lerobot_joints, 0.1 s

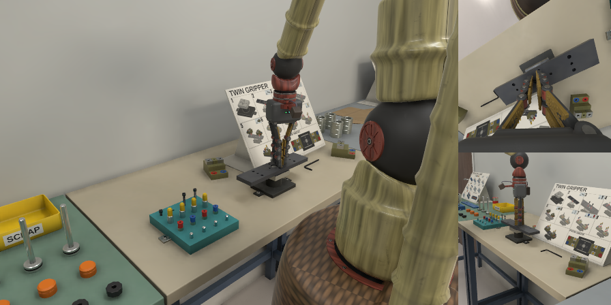R joints 43 12 35 97 -1 36 -6, 413 -353 94, 0 -1 -100, 59 81 -1, 7. Torso joints 263. Camera -35 507 504, 55 -74 -38, -80 -60 1
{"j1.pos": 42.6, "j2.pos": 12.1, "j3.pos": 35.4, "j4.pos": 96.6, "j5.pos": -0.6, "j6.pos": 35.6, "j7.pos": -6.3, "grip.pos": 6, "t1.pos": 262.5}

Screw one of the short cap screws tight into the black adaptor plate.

{"j1.pos": 42.5, "j2.pos": 12.1, "j3.pos": 35.5, "j4.pos": 96.5, "j5.pos": -0.2, "j6.pos": 35.2, "j7.pos": 23.0, "grip.pos": 0, "t1.pos": 262.4}
